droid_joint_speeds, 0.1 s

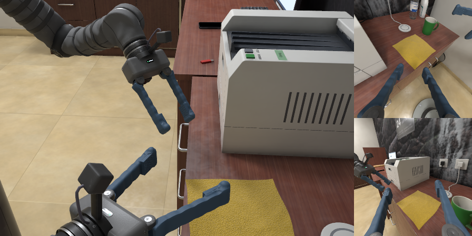R joints -20 40 13 114 128 -43 112, 497 -306 944, 75 66 -7, 66 -74 10, 124. L joints 29 21 -46 113 -163 79 -22, 517 -56 875, 40 -63 -67, -84 -55 1, 56. Camera 437 -676 1288, 11 83 -55, 99 -13 0

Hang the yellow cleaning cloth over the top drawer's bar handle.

[0.00, 0.00, 0.00, 0.00, 0.00, 0.00, 0.00, 0.00, 0.67, -0.23, -0.68, -0.83, 0.53, -0.24, -0.02, 0.55]
